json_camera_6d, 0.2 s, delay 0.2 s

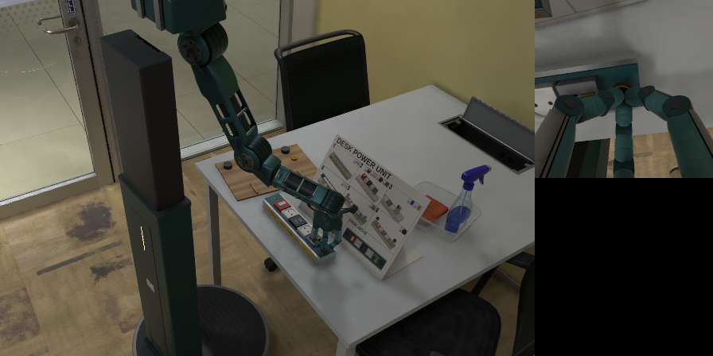R 182 210 1768, -3 79 61, -12 61 -79, 3, tips 0 -9 152, 9 5 152, -9 5 153. Base. Camera 1323, 2 -78 -62
{"arm": {"position": [0.182, 0.210, 1.768], "rotation": [0.993, 0.092, -0.076, -0.117, 0.607, -0.786], "gripper": 0.003, "thumb": [0.000, -0.009, 0.152], "index": [0.009, 0.005, 0.152], "middle": [-0.009, 0.005, 0.153]}, "base": [0.000, 0.000, 0.000]}

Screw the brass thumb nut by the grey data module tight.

{"arm": {"position": [0.180, 0.220, 1.780], "rotation": [0.507, 0.542, -0.670, -0.861, 0.293, -0.415], "gripper": 0.007, "thumb": [0.000, -0.012, 0.154], "index": [0.009, 0.005, 0.154], "middle": [-0.010, 0.006, 0.154]}, "base": [0.000, 0.000, 0.000]}
